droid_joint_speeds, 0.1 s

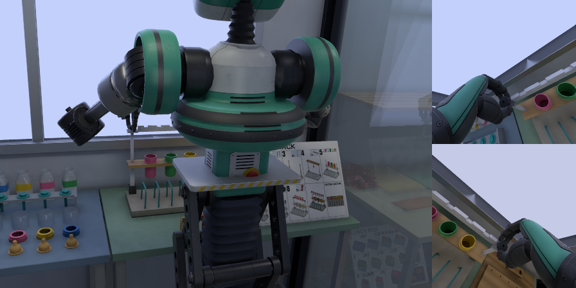R joints 51 33 -52 93 34 -75 40, 570 -127 291, 0 -1 -100, 100 9 0, 20, tips 14 30 124, 24 64 125, 6 66 125, -10 41 57, -21 40 52. L joints 43 33 -42 94 27 -79 43, 570 172 288, 0 0 -100, -100 -9 0, 18, tips 17 -30 124, 24 -63 125, 6 -65 125, -10 -41 58, -21 -40 52. Torso joints 440. Base. Camera -945 391 724, 89 -33 -31, -32 -94 6

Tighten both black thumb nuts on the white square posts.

[0.01, -0.31, -0.06, -0.09, -0.69, -0.62, 1.12, 0.95, 0.010, 0.025, -0.020, 0.000, 0.000, 0.000, -0.004, -0.010, -0.011, 0.000, 0.000, 0.000, 0.000, 0.000, 0.000, 0.12, 0.29, -0.08, -0.16, 0.99, 0.59, -1.19, 0.96, -0.005, 0.011, 0.010, 0.002, -0.016, 0.004, 0.002, -0.016, 0.009, 0.000, 0.000, 0.000, 0.000, 0.000, 0.000, 0.003, 0.000, 0.000, 0.00]
